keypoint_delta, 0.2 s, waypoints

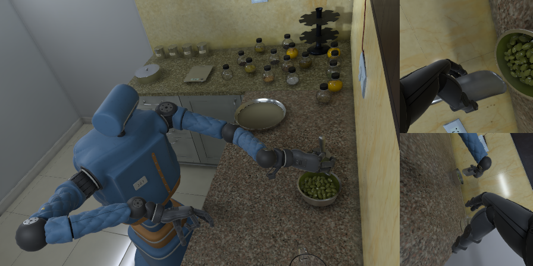R -220 889 585, 40 81 -42, 89 -24 39, 96, tips 17 -10 123, 29 104 124, 6 104 125, -13 40 66. L 258 860 803, 71 36 60, -66 5 75, 59, tips 17 -6 124, 27 -83 125, 6 -79 124, -14 -43 56. Camera 1900, -15 62 77, 97 23 0

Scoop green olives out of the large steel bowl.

R500500500t500500500i500500500m500500500r500500500 L488538487515463498496464522t502467497i498521497m500517495r500500500
